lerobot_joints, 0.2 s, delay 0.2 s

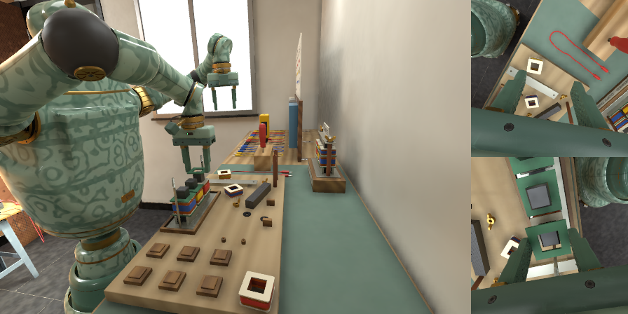R joints 119 9 -107 104 132 -86 24, 401 16 134, -1 0 -100, -100 0 1, 49. L joints 124 60 -88 112 162 -136 37, 419 291 286, 1 0 -100, 93 37 0, 60. Torso joints 294. Base. Camera 665 -562 348, -24 93 -29, 97 23 -7
{"right_j1.pos": 119.1, "right_j2.pos": 8.7, "right_j3.pos": -107.1, "right_j4.pos": 104.2, "right_j5.pos": 131.8, "right_j6.pos": -85.7, "right_j7.pos": 24.5, "right_grip.pos": 45, "left_j1.pos": 124.4, "left_j2.pos": 60.4, "left_j3.pos": -88.3, "left_j4.pos": 111.9, "left_j5.pos": 161.6, "left_j6.pos": -135.6, "left_j7.pos": 37.1, "left_grip.pos": 55, "t1.pos": 293.8, "forward.pos": 0.0, "left.pos": 0.0, "turn_left.pos": 0.0}

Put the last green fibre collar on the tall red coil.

{"right_j1.pos": 116.5, "right_j2.pos": 8.1, "right_j3.pos": -108.7, "right_j4.pos": 104.4, "right_j5.pos": 127.7, "right_j6.pos": -83.9, "right_j7.pos": 25.1, "right_grip.pos": 42, "left_j1.pos": 124.4, "left_j2.pos": 60.4, "left_j3.pos": -88.3, "left_j4.pos": 111.9, "left_j5.pos": 161.6, "left_j6.pos": -135.6, "left_j7.pos": 37.1, "left_grip.pos": 55, "t1.pos": 293.8, "forward.pos": 0.0, "left.pos": -0.1, "turn_left.pos": 0.0}
